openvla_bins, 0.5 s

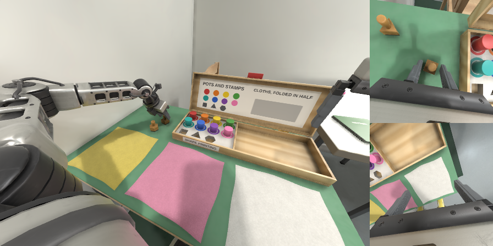R 332 17 235, 0 81 59, 81 35 -48, 110. L -109 -38 655, 26 45 85, 85 31 -43, 44. Base. Head 36 36. Camera 401, 0 -81 -59

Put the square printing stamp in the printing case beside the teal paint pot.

128 128 128 128 128 128 255 128 129 129 128 128 128 94 128 128 128 128 128
